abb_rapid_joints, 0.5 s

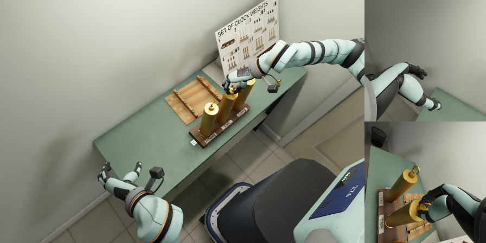R joints 62 53 -50 115 84 -82 55, 480 -97 243, -1 -1 -100, 78 63 -1, 11, tips 12 27 104, 20 50 105, 5 52 105. L joints 9 59 9 135 59 -93 134, 468 350 322, 63 -44 -64, -58 -82 0, 66, tips 13 0 105, 20 -79 106, 5 -79 105. Torso joints 281. Base. Camera 265 337 866, 34 -31 -89, -65 -76 2
T_ROB_R: MoveAbsJ [61.7,53.2,-50.2,114.9,83.6,-81.9,55.1], vmax, fine, tool0;
T_ROB_R: g_MoveTo 11.0;
T_ROB_R: Set_thumb [12.1,27.4,104.1];
T_ROB_R: Set_index [19.9,50.3,105.0];
T_ROB_R: Set_middle [5.4,51.8,104.8];
T_ROB_L: MoveAbsJ [8.6,59.0,9.3,135.0,59.3,-92.8,134.4], vmax, fine, tool0;
T_ROB_L: g_MoveTo 66.4;
T_ROB_L: Set_thumb [12.5,0.0,104.9];
T_ROB_L: Set_index [19.9,-78.9,105.7];
T_ROB_L: Set_middle [5.3,-79.0,105.2];
Set_torso [281.4];
Set_base [0.0,0.0,0.0];

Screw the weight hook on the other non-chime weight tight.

T_ROB_R: MoveAbsJ [75.5,43.9,-65.6,115.2,90.0,-126.4,143.5], vmax, fine, tool0;
T_ROB_R: g_MoveTo 0.2;
T_ROB_R: Set_thumb [15.0,43.4,98.1];
T_ROB_R: Set_index [18.9,42.2,101.9];
T_ROB_R: Set_middle [4.6,43.7,100.8];
T_ROB_L: MoveAbsJ [8.5,58.9,9.1,134.9,58.9,-92.7,134.3], vmax, fine, tool0;
T_ROB_L: g_MoveTo 66.2;
T_ROB_L: Set_thumb [12.4,-0.1,104.9];
T_ROB_L: Set_index [19.9,-78.7,105.7];
T_ROB_L: Set_middle [5.2,-78.9,105.3];
Set_torso [282.8];
Set_base [0.0,-0.2,0.0];
